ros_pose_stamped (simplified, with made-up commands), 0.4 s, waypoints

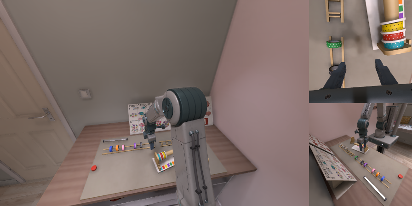R 491 73 132, 0 -1 -100, -99 -11 0, 59. Base. Camera 13 134 739, 85 -16 -50, -18 -98 0
pose: {position: {x: 0.4911, y: 0.0733, z: 0.1323}, orientation: {x: 0.745, y: -0.667, z: 0.001, w: 0.003}}
gripper: {position: 0.0593}
base: {forward: 0.0000, left: 0.0000, turn_left: 0.000}

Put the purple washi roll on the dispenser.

pose: {position: {x: 0.5719, y: 0.1775, z: 0.0713}, orientation: {x: 0.696, y: -0.718, z: 0.001, w: 0.000}}
